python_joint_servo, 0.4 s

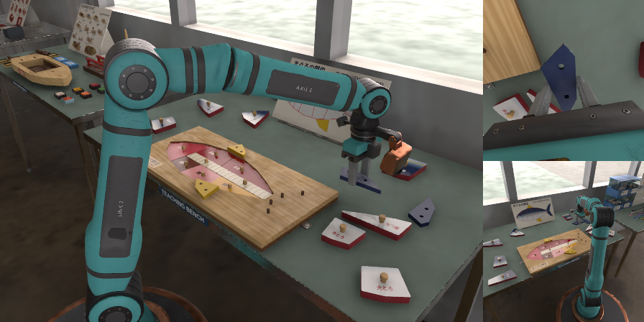R joints 40 9 99 0 72 65, 579 -439 69, 1 0 -100, 96 -27 1, 45. Base. Camera -371 -709 663, 72 49 -49, 55 -83 -3
arm.servo_j([0.703, 0.159, 1.721, 0.002, 1.251, 1.137])
arm.gripper.move(0.045)
base.move(0.000, 0.000, 0.000)

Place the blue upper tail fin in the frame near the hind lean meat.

arm.servo_j([0.672, -0.048, 1.963, 0.004, 1.222, 0.375])
arm.gripper.move(0.035)
